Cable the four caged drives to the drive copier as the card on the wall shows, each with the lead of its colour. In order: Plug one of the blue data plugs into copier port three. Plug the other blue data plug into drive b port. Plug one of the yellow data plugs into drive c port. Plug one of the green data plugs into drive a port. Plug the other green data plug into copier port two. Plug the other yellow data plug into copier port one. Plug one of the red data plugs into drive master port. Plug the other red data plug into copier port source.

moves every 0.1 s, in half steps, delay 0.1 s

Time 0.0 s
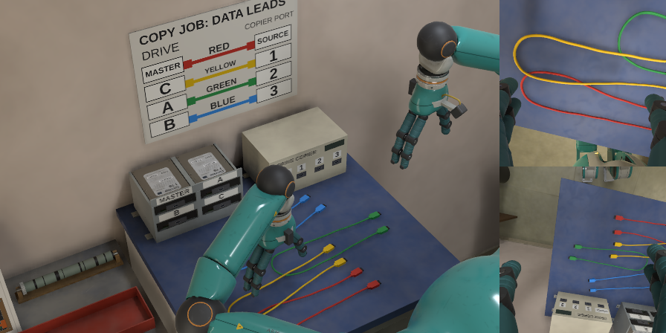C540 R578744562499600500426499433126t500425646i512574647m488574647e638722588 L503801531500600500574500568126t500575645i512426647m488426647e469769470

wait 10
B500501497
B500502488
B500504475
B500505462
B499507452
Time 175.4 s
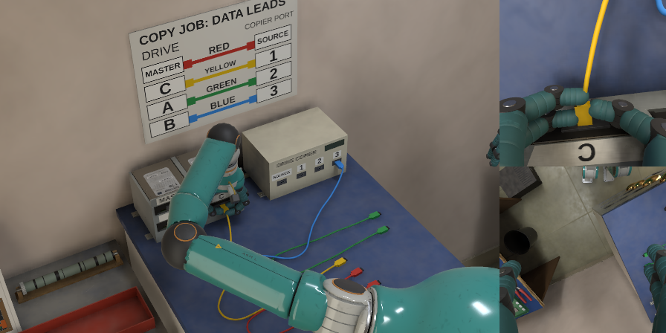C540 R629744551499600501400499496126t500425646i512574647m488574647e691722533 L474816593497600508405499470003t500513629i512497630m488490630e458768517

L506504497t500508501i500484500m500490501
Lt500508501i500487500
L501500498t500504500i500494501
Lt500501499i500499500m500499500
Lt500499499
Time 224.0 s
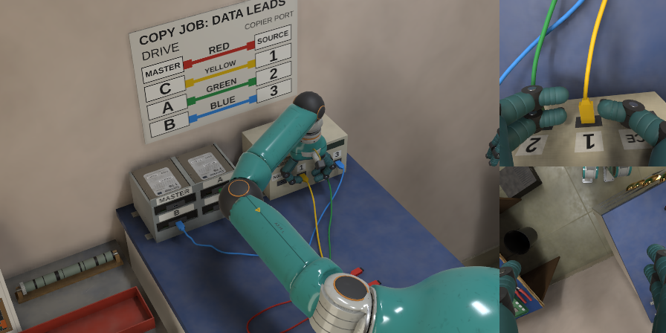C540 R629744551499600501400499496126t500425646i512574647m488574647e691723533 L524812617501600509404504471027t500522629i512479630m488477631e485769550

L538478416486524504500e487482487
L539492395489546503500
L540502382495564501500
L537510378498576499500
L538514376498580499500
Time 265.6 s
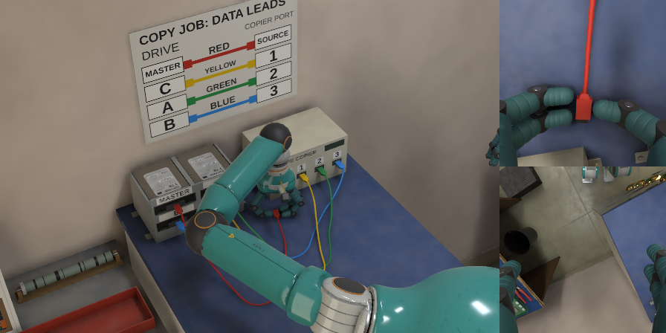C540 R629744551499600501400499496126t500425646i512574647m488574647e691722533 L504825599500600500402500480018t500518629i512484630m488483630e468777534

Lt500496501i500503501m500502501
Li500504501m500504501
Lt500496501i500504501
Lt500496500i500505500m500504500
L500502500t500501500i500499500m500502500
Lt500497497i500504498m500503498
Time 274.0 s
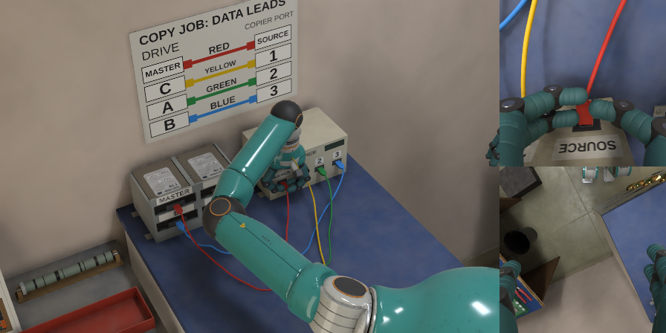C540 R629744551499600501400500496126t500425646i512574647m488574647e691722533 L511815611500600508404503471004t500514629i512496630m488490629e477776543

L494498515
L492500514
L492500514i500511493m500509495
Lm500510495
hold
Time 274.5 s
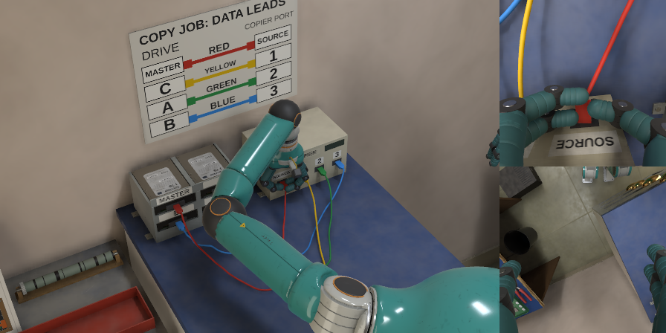C540 R629744551499600501400499496126t500425646i512574647m488574647e691722532 L510814612501600509404503471003t500513629i512497630m488489630e477776543

hold
L501502505t500488492i500509494m500509495
L506502501t500496497i500499498m500502498
L507502500t500505500i500487500m500494500
L507502500t500508501i500485500m500491501
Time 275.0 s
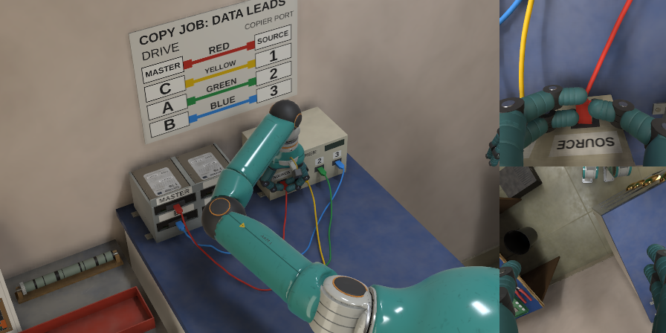C540 R629744551499600501400500496126t500425646i512574647m488574647e691722533 L510814612500600509404503471005t500514629i512495631m488489629e476776543

Lt500508502i500485500m500490502
Lt500506501i500491500m500494501
Lt500502499i500496500
Lt500499499
L501498498t500500499m500498500
L503486495e498486496
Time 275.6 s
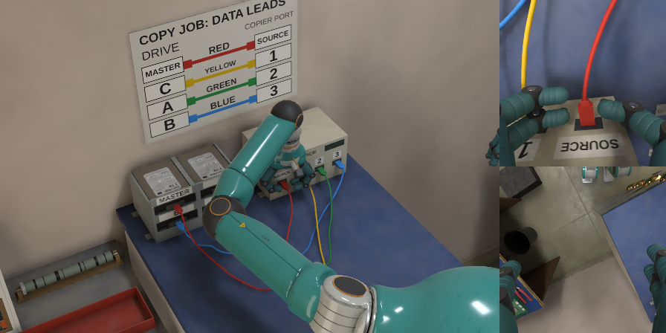C540 R629744551499600501400499496126t500425646i512574647m488574647e691722533 L511815612501600509404503471025t500522629i512479630m488480630e477776543

L505474487
L517470468493500500500
L530468453487498502500
L540442463492494502500e516456509
L546412485498492503500e526426511
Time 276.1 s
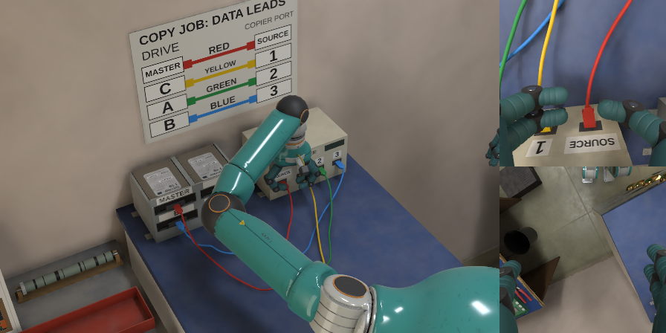C540 R629744551499600501400500496126t500425646i512574647m488574647e691722533 L515808605500600504404501470026t500522629i512479630m488479630e476772543

Re498498499 L545392506503490502500e541404513
L542394520505488503500e549408511
L534404520508490502500e547422507
L528422516508492502500e542436504
L518444513505494503500e534452501
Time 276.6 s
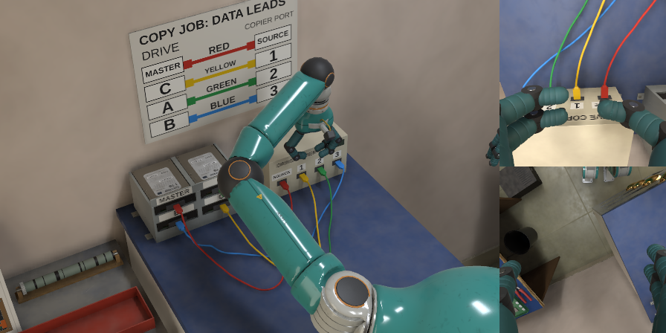C540 R629744551499600501400500496126t500425646i512574647m488574647e691722532 L526783606497600507407500462026t500522629i512479630m488479630e487750545

L513462510503496502500e525470501
L507482504
hold
hold
hold
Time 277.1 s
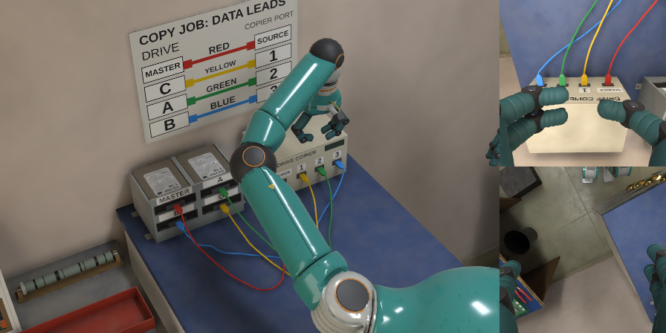C540 R629744551499600501400500496126t500425646i512574647m488574647e691723532 L529774608495599509409500459026t500522629i512479630m488479630e492743546

hold
hold
hold
hold
hold
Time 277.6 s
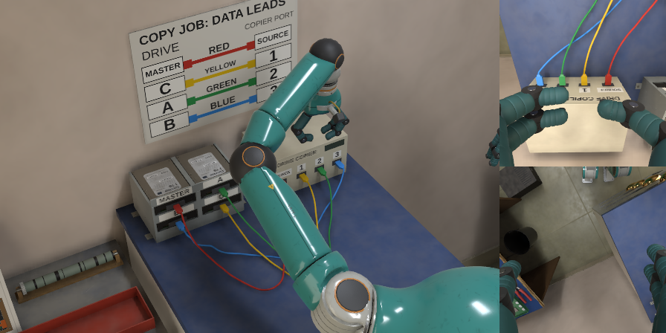C540 R629744551499600501400499496126t500425646i512574647m488574647e691722532 L529774608495599510409500459026t500522629i512479630m488479630e492743546

hold
hold
hold
hold
hold
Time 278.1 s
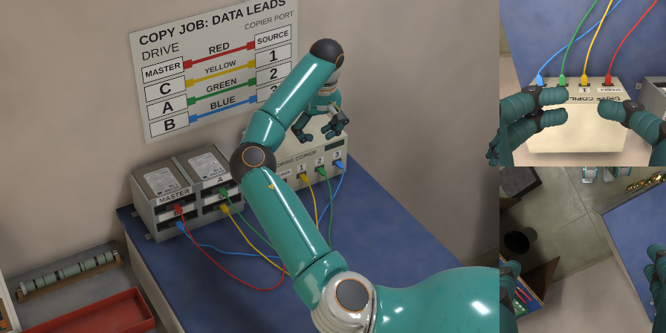C540 R629744551499600501400499496126t500425646i512574647m488574647e691722532 L529774608495599510409500459026t500522629i512479630m488479630e492743546

done
